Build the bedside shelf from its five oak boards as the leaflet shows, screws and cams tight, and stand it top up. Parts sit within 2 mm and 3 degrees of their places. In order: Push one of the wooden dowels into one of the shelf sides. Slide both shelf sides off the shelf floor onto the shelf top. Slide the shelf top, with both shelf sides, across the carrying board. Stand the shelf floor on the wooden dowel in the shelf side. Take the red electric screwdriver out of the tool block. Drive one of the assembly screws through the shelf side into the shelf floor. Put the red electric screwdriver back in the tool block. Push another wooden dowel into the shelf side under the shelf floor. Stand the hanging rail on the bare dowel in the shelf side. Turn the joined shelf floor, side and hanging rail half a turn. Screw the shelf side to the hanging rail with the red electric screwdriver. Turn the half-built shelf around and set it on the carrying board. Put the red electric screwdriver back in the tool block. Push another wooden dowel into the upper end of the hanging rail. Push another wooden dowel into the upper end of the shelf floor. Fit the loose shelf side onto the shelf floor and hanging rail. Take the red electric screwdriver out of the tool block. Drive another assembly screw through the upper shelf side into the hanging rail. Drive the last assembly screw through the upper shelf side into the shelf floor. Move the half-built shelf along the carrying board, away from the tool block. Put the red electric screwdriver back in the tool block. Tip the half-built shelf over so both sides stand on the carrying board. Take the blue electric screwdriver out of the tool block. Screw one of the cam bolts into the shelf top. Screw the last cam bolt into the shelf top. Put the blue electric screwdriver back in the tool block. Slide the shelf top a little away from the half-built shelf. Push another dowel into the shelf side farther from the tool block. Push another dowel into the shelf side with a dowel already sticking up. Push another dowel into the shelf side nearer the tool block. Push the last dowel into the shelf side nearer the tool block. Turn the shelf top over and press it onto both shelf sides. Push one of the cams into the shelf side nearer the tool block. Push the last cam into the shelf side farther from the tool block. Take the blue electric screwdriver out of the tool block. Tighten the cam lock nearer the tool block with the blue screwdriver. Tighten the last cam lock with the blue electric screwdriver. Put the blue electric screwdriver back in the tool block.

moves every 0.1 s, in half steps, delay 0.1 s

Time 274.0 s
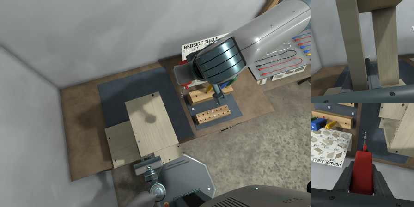C570 R523618324491588546408510461042e606553329 L480694281468499595595500532018e436671170

R394388486504454503500e454456475
R387402474495458512500e459478484
R390420468491462517500e460506495
R414464470489470518500e470532508
R447504479493482513500
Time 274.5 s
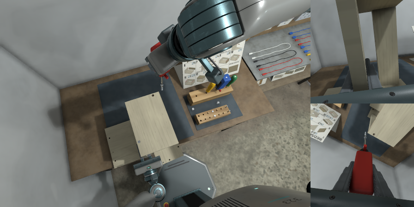C570 R499599319472588538424504435042e596549325 L480694281468499595595500532018e435671170

R476520490495490507500
R494514494
hold
hold
hold
hold
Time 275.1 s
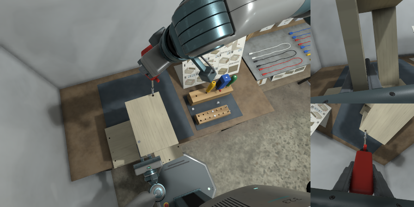C570 R496602318468588534427500432042e595553327 L480694281468499595595500532018e435671170

hold
R505498497
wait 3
R503510498503502501500
R503522498
R503532498
R503532498
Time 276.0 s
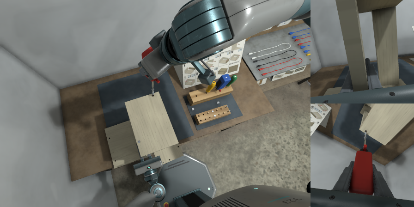C570 R496605318468588536426500432042e595555328 L480694281468499595595500532018e435671170

R503528498
R503526498
R502522499
R500518500
R502516499
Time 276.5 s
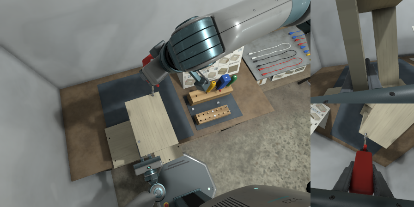C570 R496611319468588536426500432042e595558329 L480694281468499595595500532018e436671170

hold
R503518501
hold
R501518502
R501520502
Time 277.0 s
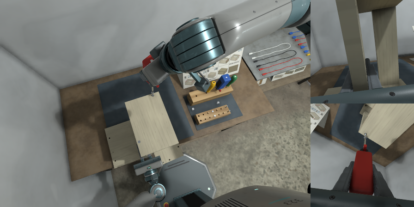C570 R496611318467588535427500432042e595559329 L480694281468499595595500532018e436671170

hold
R502520503
hold
R502520503
hold
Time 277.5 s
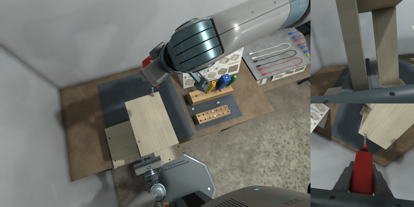C570 R495612318467588535427500432042e595559329 L480694281468499595595500532018e436671170

hold
R502518503
R502518503
R502518503
R502518503
